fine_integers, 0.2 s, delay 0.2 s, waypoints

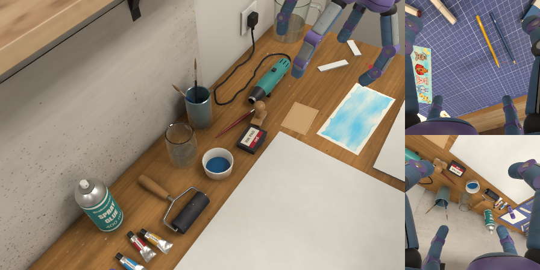R 532 -560 1111, 22 15 -96, 33 92 22, 161, tips 0 -93 179, 88 0 179, 0 88 179, -88 0 179. L 736 258 892, 0 0 -100, 0 -100 0, 195, tips 0 110 179, 110 0 179, 0 -110 179, -110 0 179. Camera 528 -40 1508, 28 -54 -79, -93 -37 -8
53206,-55976,111123,5245,28934,2794,16086,0,-9275,17900,8773,-1,17906,-1,8772,17906,-8772,-1,17906,73624,25838,89226,31411,8,6,19540,0,10979,17881,10987,4,17877,-2,-10987,17877,-10987,1,17877

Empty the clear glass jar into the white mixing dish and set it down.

57659,-56350,107123,2171,27008,4488,13254,0,-7931,17893,6874,-1,17899,-1,6872,17900,-6871,-1,17900,73627,25811,89220,31415,4,1,19540,0,10979,17881,10987,4,17877,-2,-10987,17877,-10987,1,17877
